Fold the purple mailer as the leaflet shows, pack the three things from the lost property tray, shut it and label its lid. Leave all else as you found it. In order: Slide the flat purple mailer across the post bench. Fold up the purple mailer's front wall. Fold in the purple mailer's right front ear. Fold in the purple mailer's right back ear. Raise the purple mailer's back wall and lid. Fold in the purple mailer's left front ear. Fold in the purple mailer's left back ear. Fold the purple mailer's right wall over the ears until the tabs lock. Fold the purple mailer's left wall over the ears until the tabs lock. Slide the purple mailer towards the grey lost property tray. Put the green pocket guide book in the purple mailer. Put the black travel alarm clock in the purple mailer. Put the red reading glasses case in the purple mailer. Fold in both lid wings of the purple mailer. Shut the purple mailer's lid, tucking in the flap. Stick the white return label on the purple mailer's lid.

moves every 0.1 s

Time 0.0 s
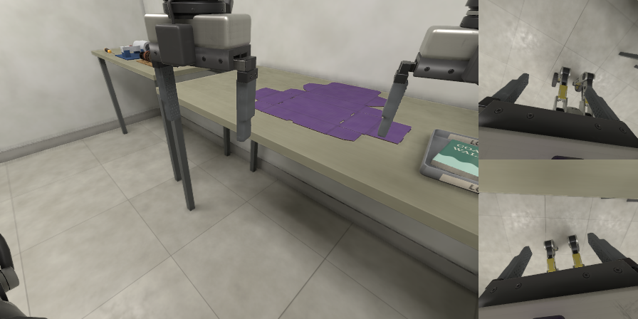C534 R565538315500600500585500448110e593496250 L489535323500600500586500448110e420484303 E531534

hold
R500499500 L500499500
R500495500e500495500 L500495500e500495500
R500489500e500489500 L500489500e500489500
R500484500e500484500 L500484500e500484500
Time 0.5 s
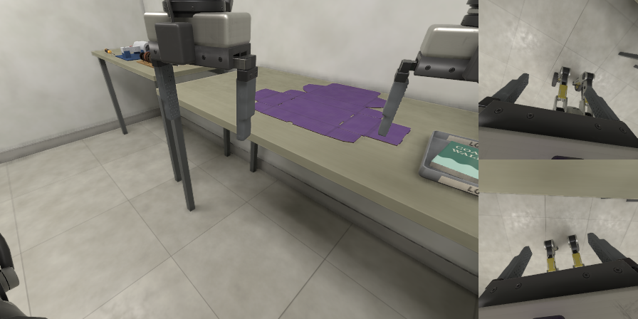C534 R565538315500600500585500448110e592496250 L489535323500600500586500448110e420484303 E531534

R500481500e500481500 L500481500e500481500
R500477500e499478500 L500477500e500478499
R500474500e499477500 L500474500e501477499
R500475500e499478500 L500475500e501478499
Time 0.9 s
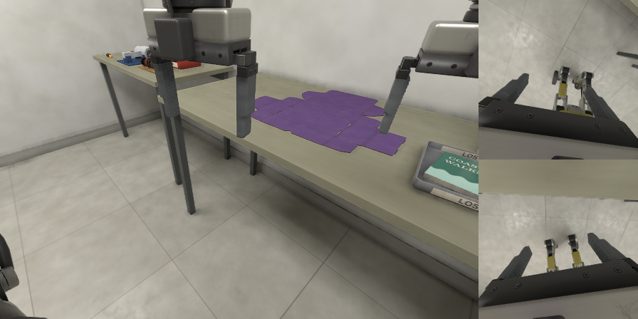C534 R565537315500600500585500448110e592496250 L489534323500600500586500448110e420483303 E531534

R500480500e500480500 L500480500e500480500
R500481500e500480500 L500481500e500481500
R500482500e501481500 L500482500e500481501
R500480500e500480500 L500480500e500480500
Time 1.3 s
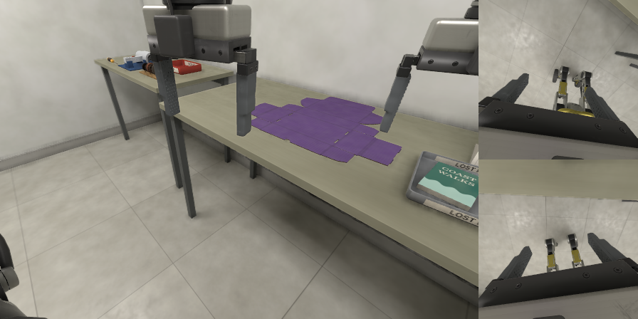C534 R565536315500600500585500448110e592496250 L489533323500600500586500448110e420483303 E531534

R500481500e500480500 L500481500e500480500
R500480500e500480500 L500480500e500480500
R500480500e500480500 L500480500e500480500
R500479500e500480500 L500479500e500480500
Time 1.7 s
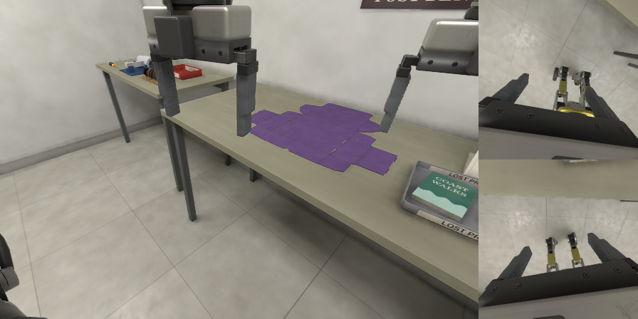C534 R565536315500600500585500448110e592495250 L489533323500600500586500448110e420482303 E531534

R500481500e500480500 L500481500e500480500
R500481500e500480500 L500480500e500480500
R500480500e500480500 L500480500e500480500
R500479500e500480500 L500480500e500480500
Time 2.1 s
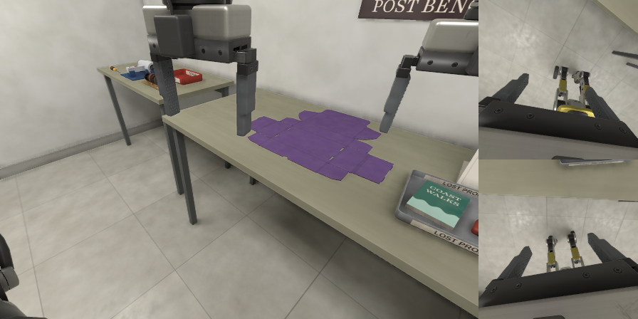C534 R565536315500600500585500448110e592496250 L489533323500600500586500448110e420483303 E531534

R500480500e500480500 L500481500e500480500
R500481500e500480500 L500481500e500480500
R500481500e500481500 L500481500e500480500
R500480500e500481500 L500480500e500480500
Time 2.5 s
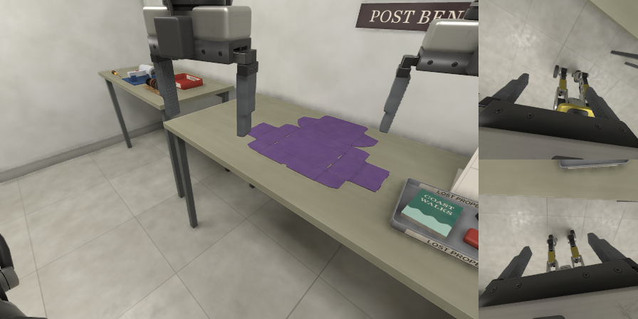C534 R565536315500600500585500448110e592496250 L489534323500600500586500448110e420483303 E531534

R500480500e500480500 L500480500e500480500
R500483500e501481500 L500482500e499481501
R500487500e502483500 L500487500e499482502
R500493500e502489500 L500493500e499489501
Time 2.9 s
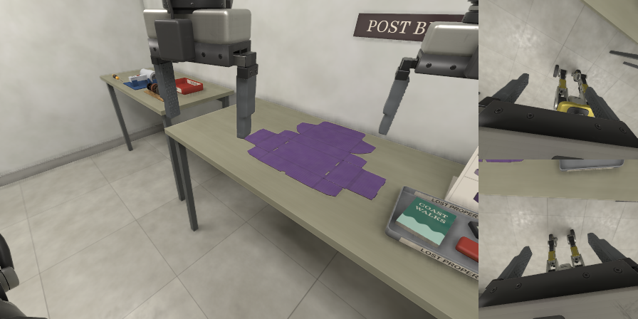C534 R565537315500600500585500448110e592495250 L489534323500600500586500448110e420483303 E531534

hold
hold
hold
hold
L500499500
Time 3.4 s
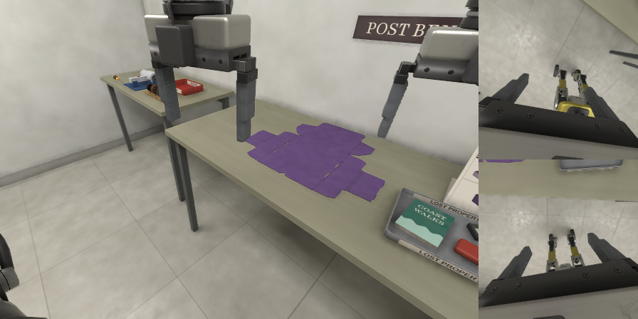C534 R565538315500600500585500448110e593496250 L489535323500600500586500448110e420484303 E531534

L499499502
L497499506501500499500
L493499511503500497500
L490499516504499496500e487505495
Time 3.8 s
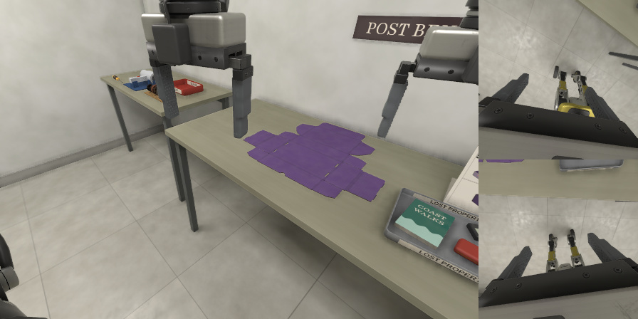C534 R564538315500600500585500448110e592496250 L487535325502600502586499448110e417485303 E531534

L487500521505499495500e485506493
L483501525506500494500e481511494
L479502528507500494500e478515494
L476503531507500494500e477518494
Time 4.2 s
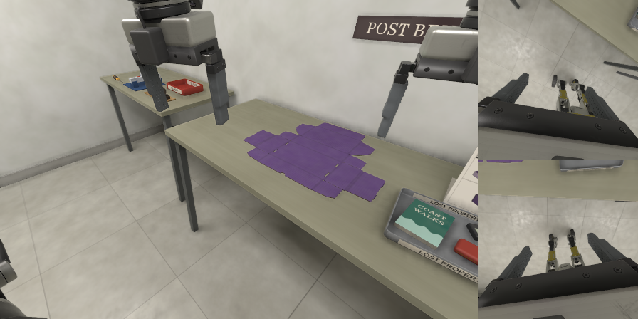C534 R565538315500600500585500448110e593496250 L480536336511599510586496449110e409490300 E531534

L474506533508501493500e476521494
L472510534509502493500e475525494
L471514535510503494500e476530495
L473518535510504495500e478534497
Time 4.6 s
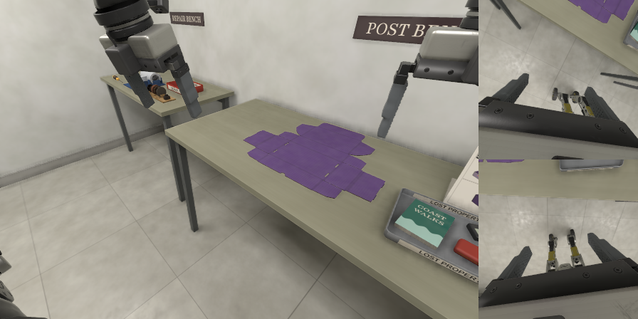C534 R565538315500600500585500448110e593496250 L469540351521595522584494446110e399501298 E531534

L476523533510506495500e481538500
L481529531510508496500e484540502
L489533530511510498500e488543505
L498536528511512499500e494544509
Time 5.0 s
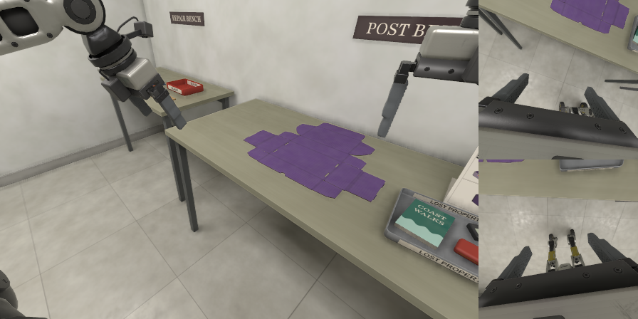C534 R565538315500600500585500448110e593496250 L461552365531589533576498435110e392519299 E531534

L506540526511513500500e500544513
L510542523509512502500
L513544519507511504500e509536516
L518545516506510506500e512531517
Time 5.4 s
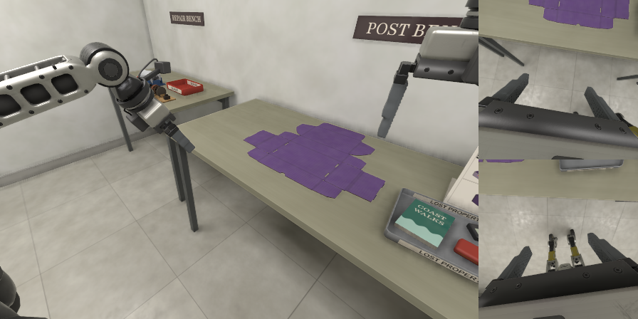C534 R564538315500600500585500448110e593496250 L464571375535585538563509422110e393537305 E531534

L525541514507511507500e517527519
L532538511508514508500e521527520
R500499500 L537536508509516509500e524523521
L540530506510517510500e526518521
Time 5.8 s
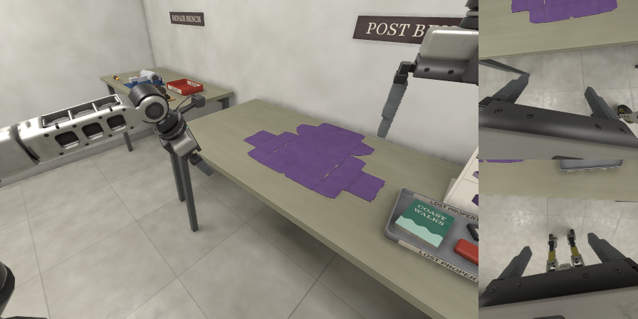C534 R565538315500600500585500448110e593496250 L478587380534585541543525413110e402548314 E531534

L542524504511517510500e526512520
L543520502512518510500e527509519
L543515501513518510500e528507518
L542511500513518510500e528504517
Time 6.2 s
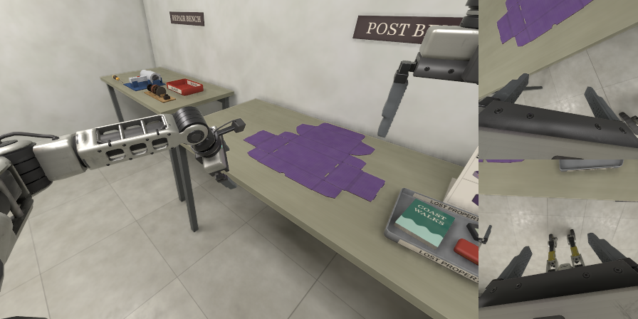C534 R565538315500600500585500448110e593496250 L494596381533582546518543411110e414553322 E531534

L540507499513517510500e526501515
L536505497512516509500e526498514
L533503497512515509500e523496512
L529501498512514508500e521496510
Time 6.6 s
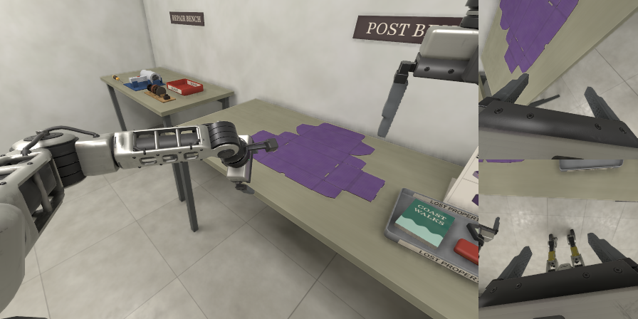C534 R565538315500600500585500448110e593496250 L513599380534577554485561422110e426552328 E531534

L525499498510512507500e518496508
L521498497509510506500e515496506
L517499498508508505500e512496505
L512499498506506504500e510496504
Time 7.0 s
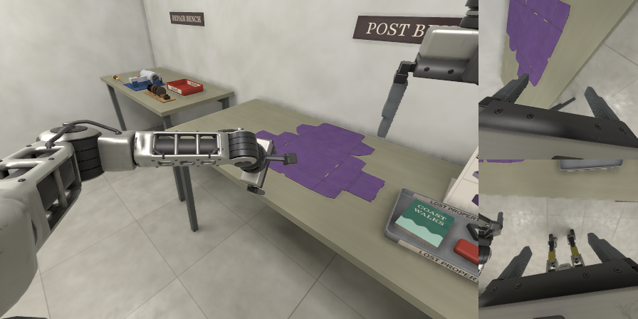C534 R564538315500600500585500448110e593496250 L522598379536572560467569436110e433551331 E531534

L508499499503504502500
L504499499501502501500
L501500500501501500500
hold
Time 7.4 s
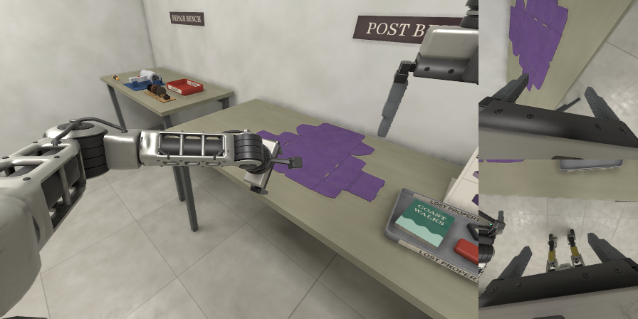C534 R565538315500600500585500448110e593496250 L525598379537571561463571440110e434550332 E531534

hold
hold
hold
R498501501500501501500
R495503503501503504500
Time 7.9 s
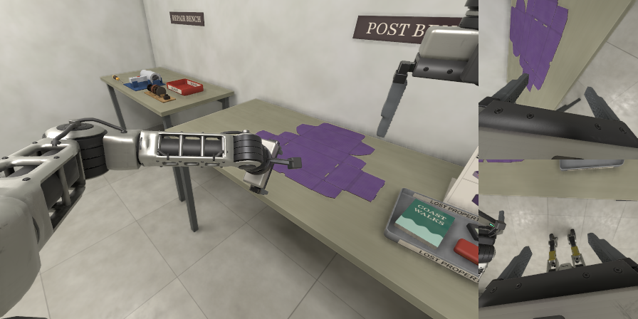C534 R564538315499600500585501447110e593496250 L525598379537570561463571440110e434550332 E531534

R491505505502506507500
R488506506503509510500
R484507508503512513500
R480507509502515516500e507507499
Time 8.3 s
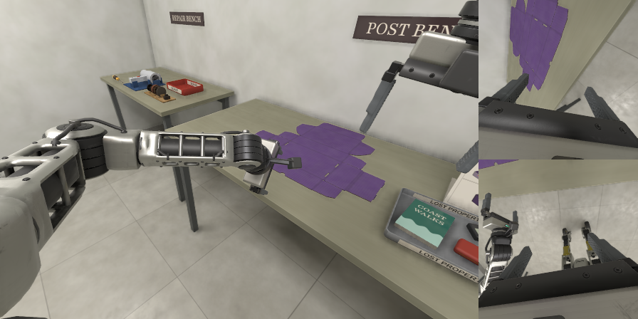C534 R558541318482598506574517435110e595500250 L525598379537571561463571440110e434550332 E531534

R476506511501518519500e507508498
R473503513501521523500e510511498
R472500514499524527500e512515498
R473496516496527530500e512516498
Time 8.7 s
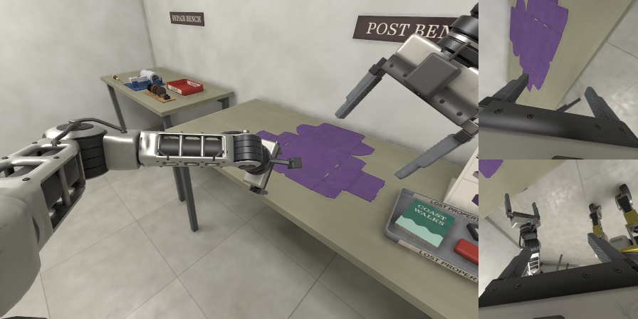C534 R546542324452586516538537416110e599504249 L525598379537571561463571440110e434550332 E531534

R475493518493530533500e513518497
R478488520489532535500
R483483522486533539500
R491479524483534542500
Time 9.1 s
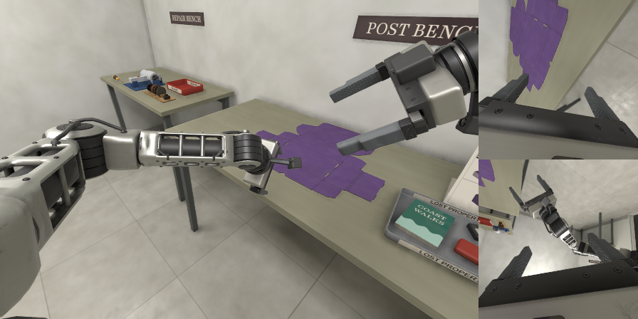C534 R538536333424555535474524406110e604512248 L525598379537571561464571440110e434550332 E531534

R501479526478535544500
R511479529475535547500
R521482530473534549500
R533487529472533551500
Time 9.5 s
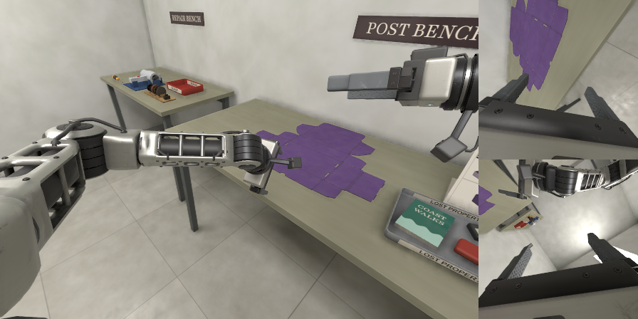C534 R544528346424517563437456436110e610522244 L525598379537571561464571440110e434550332 E531534

R544495528471533553500
R553504525470532555500
R559514521471531555500
R562525515473531555500
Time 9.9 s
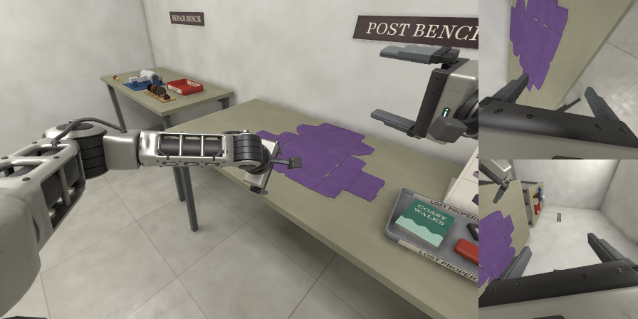C534 R564530355451500587473405485110e614530238 L525598379537571561464571440110e434550332 E531534

R563535508475531554500e508524486
R563544501477531552500e507519485
R561549493479531550500
R555555485480531547500e505517485
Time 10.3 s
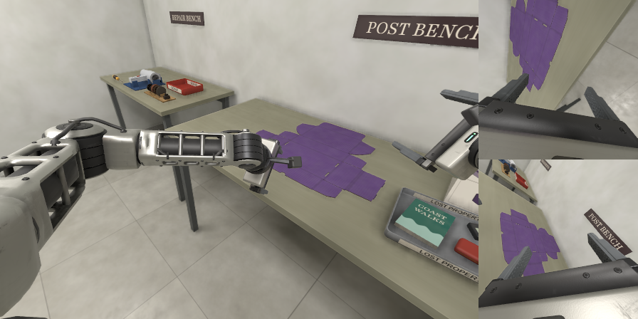C534 R594551354498514599560421513110e618539232 L525598379537571561463571440110e434550332 E531534

R548557479482530543500e504514486
R541557474484530539500e503512488
R536555469486530535500e503511487
R528550466487528530500e503509487
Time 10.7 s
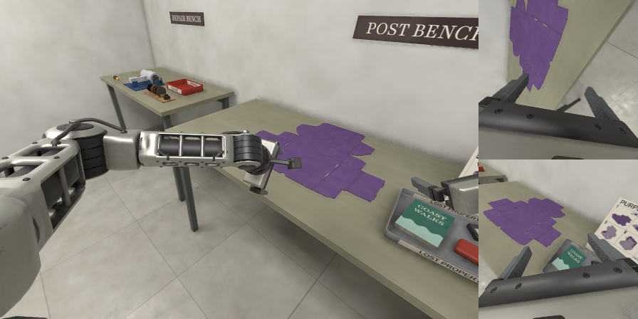C534 R611576342524543587594468490110e619546226 L525598379537571561463571440110e434550332 E531534

R523545466489526526500e502508489
R517540467490524522500
R513534469491521518500
R509528473492517514500
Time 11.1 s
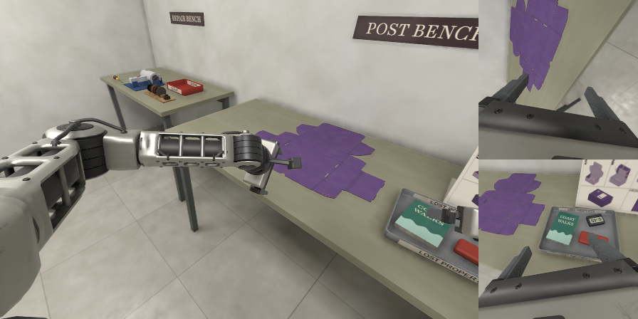C534 R618592328534563569591494460110e620550221 L525598379537570561464571440110e434550332 E531534

R506521478494514510500
R504515484495510507500
R502509490497506505500
R501504495
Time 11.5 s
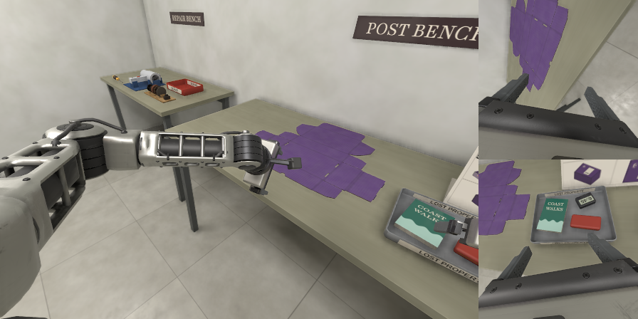C534 R620598322536571561586500449110e620551219 L525598379537571561464571440110e434550332 E531534

hold
R500500501
R500500501
hold
B501500503
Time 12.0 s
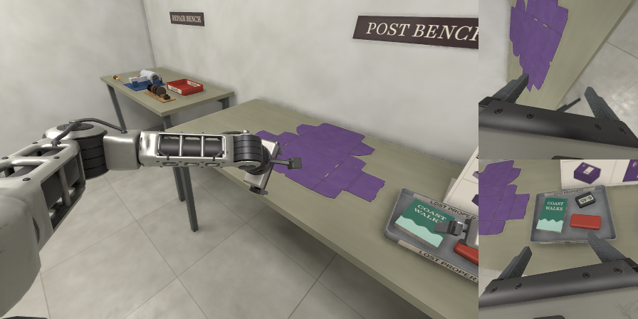C534 R620598321536571561586500449110e620551219 L525598379537571561463571440110e434550332 E531534

B503500509
B506500518
B508500528
L499500501 B511500538
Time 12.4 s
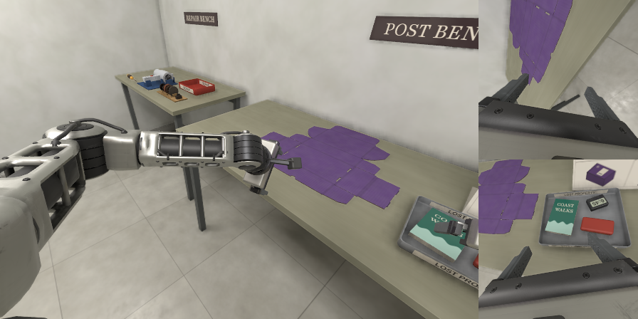C534 R620598321536571561586500449110e619551217 L525598379537571561463571440110e435550332 E531534

R499500501 B514501546
B517501553
L499501501 B518501560
R500500501 B520501566
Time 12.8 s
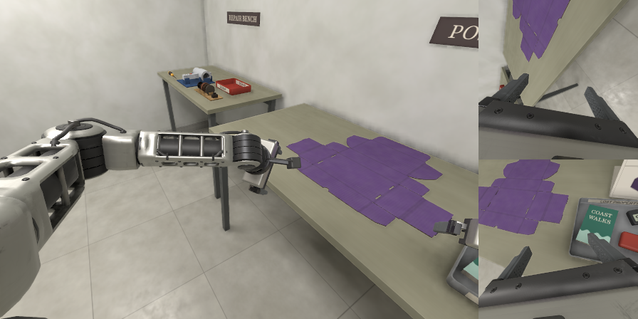C534 R619598321536571561586500449110e620551219 L524598379537571561464571440110e434550331 E531534

B521501571
R499500501 B523502575
B524502578
L499500500 B524502580
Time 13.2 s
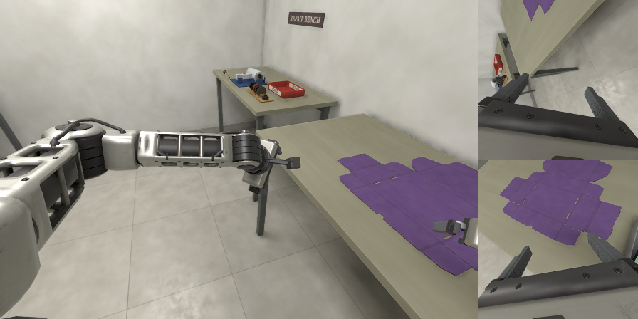C534 R619598322536571561586500449110e619551214 L524598379537571561464571440110e436550332 E531534

B524502581
B524502580
B524502579
B523501576
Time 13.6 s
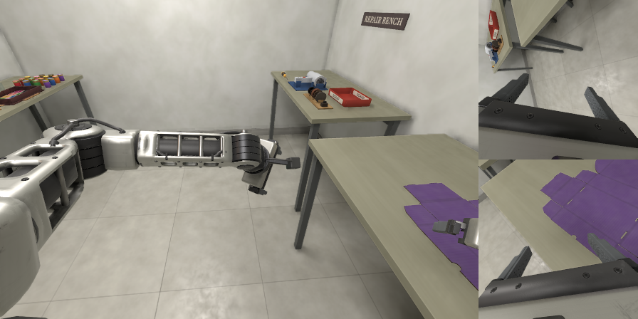C534 R619598322536571561586500449110e619551215 L524598379537571561463571440110e436550332 E531534

B522501573
B520501568
B519501562
B517501555
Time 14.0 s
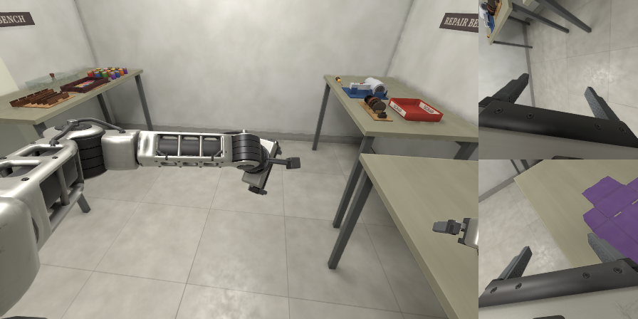C534 R619598322536571561586500449110e619551216 L524598379537571561464571440110e435550332 E531534

L501500500 B515501548
B512501541
R500499499 B509500532
L501499499 B507500523
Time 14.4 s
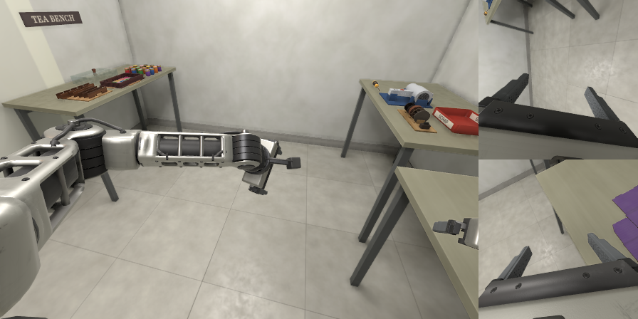C534 R619598322536571561586500449110e620551218 L524598379537571560464571440110e435550332 E531534

R501500498 B504500513
R502500499 L502500500 B503500504
R501500499 B507500496
B516500491
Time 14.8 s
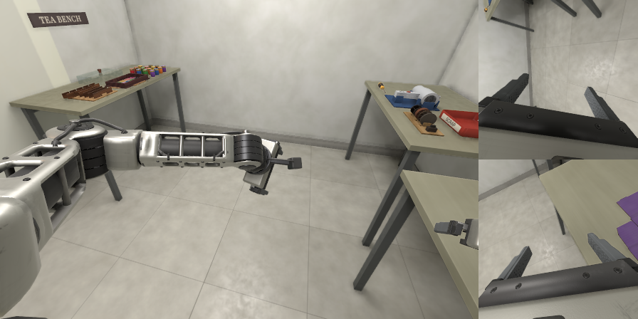C534 R620598321536570561586500449110e620551219 L525598379537570561464571440110e434551331 E531534

B527500485
B537499480
B546499476
R501501500500501500500 L501500500 B554499472
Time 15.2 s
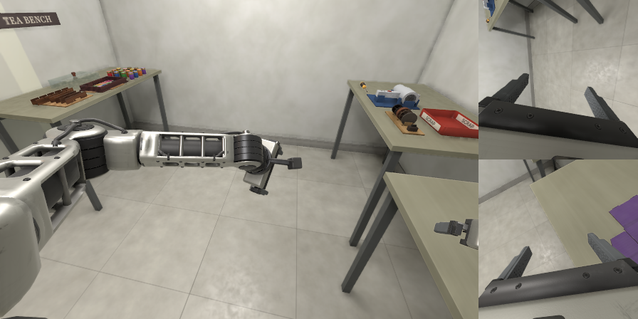C534 R620598321536571561586500448110e619551218 L525598379537570561464571440110e432551329 E531534

R501501500 B559498469
B563498466
L501500500 B566498465
B567498464
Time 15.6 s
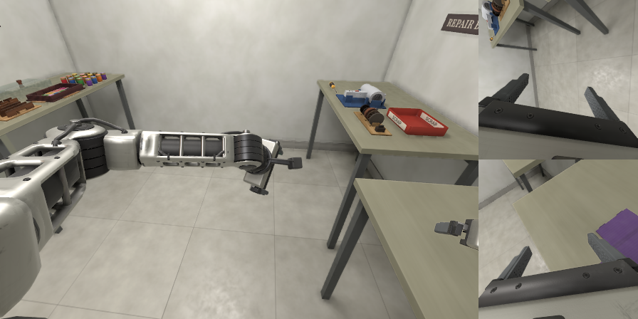C534 R620598321537571561585500448110e618552217 L525598379537571561464571440110e431550328 E531534

B567498464
B564498465
B560498468
B555498471
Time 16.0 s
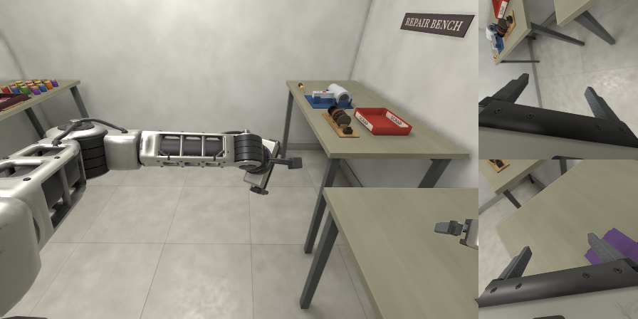C534 R620598321537571561585500448110e618552218 L525598379537571561463571440110e431550328 E531534

B548499474
B540499478
B531499483
R499499500 L499499499 B521500489
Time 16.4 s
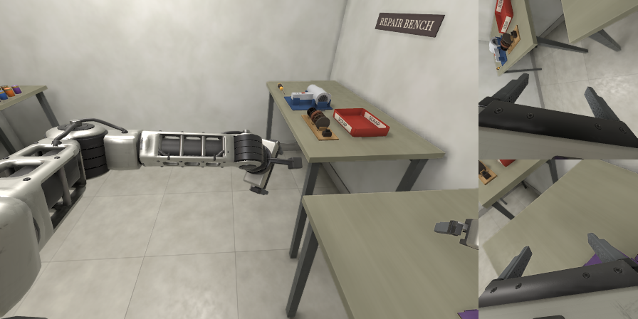C534 R620598321537571560585500448110e620551219 L525598379537571561463571440110e434550331 E531534

R499499500 B510500494
L498499499 B502500496
B498500491
B497500480
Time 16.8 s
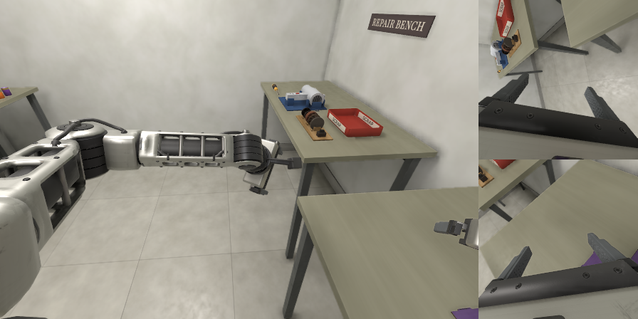C534 R620598321537571561585500448110e620552220 L525598379537570561464571440110e434550331 E531534

L501500500 B497500469
R501500499 B496500460
L501500500 B495500452
R501500499 L501500500 B495501444
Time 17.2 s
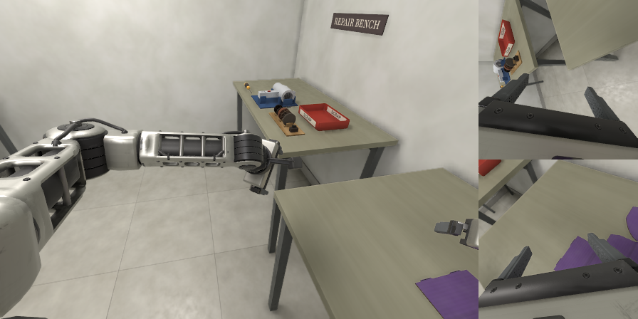C534 R620598321537570561585500448110e620551222 L525598379537571561464571440110e432550331 E531534

B494501437
B493500431
R500500499 B492500427
L501499499 B492501423
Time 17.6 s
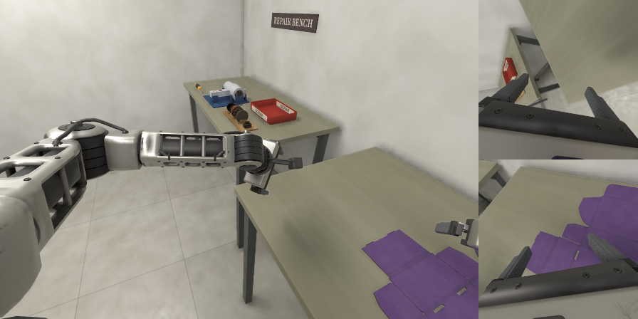C534 R620598321537571561585500448110e620551219 L525598379537571561463571440110e434551332 E531534

B492501421
B492501420
B492500421
B492500423
